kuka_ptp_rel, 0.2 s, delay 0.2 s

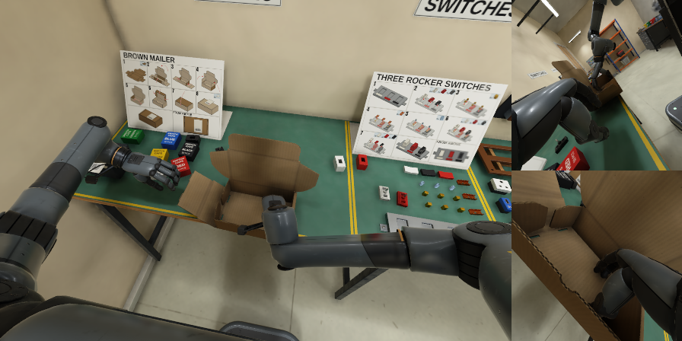R joints 50 33 -97 103 7 -68 97, 460 30 838, 1 -3 -100, 98 19 0, 68, tips 18 4 123, 27 88 124, 6 88 124, -16 88 121. L joints 21 48 -7 59 111 -99 -102, 485 366 900, 0 -46 -89, 1 89 -46, 43, tips 17 -17 124, 26 -76 125, 6 -77 125, -15 -78 121. Torso joints 765. Base. Head 10 52. Camera 122 14 1513, 61 11 -79, 17 -98 0

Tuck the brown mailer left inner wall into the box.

R: GRIP(52.5)
R: SET_thumb({thumb_x -0.8, thumb_y 0.5, thumb_z 1.0})
L: PTP_REL {A1 0.55, A2 -1.24, A3 -0.57, A4 -2.02, A5 -0.98, A6 0.43, A7 -1.62}
L: GRIP(46.0)
